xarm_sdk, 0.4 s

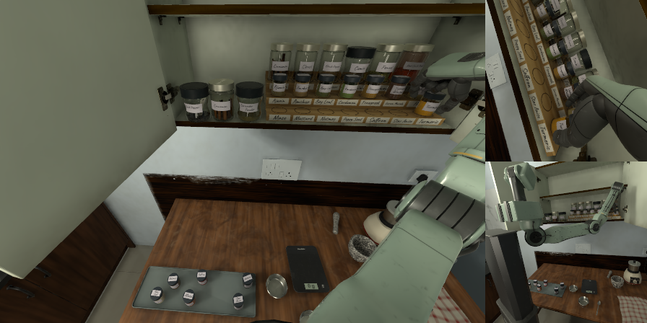R 810 -253 822, 54 -15 -83, 62 74 26, 40, tips 19 15 149, 19 97 150, 8 52 89, -13 48 79. Base. Head 24 38. Camera 109 35 1004, 72 32 -62, 40 -92 0
arm.set_servo_cartesian([810.5, -252.8, 821.7, 162.4, 29.4, 131.2])
arm.set_gripper_position(296)
arm.move_thumb(18.9, 15.5, 148.7)
arm.move_index(19.1, 97.1, 150.3)
arm.move_middle(7.9, 52.4, 89.4)
arm.move_ring(-13.3, 48.2, 79.4)
base.move(0.0, 0.0, 0.0)
head.move(23.8, 38.0)

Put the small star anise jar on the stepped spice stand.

arm.set_servo_cartesian([749.4, -228.4, 794.0, 162.0, 31.5, 131.8])
arm.move_thumb(18.9, 15.4, 148.8)
arm.move_index(19.2, 97.2, 150.3)
arm.move_middle(8.0, 52.5, 88.7)
arm.move_ring(-13.3, 48.2, 79.5)
base.move(0.1, 0.0, 0.0)
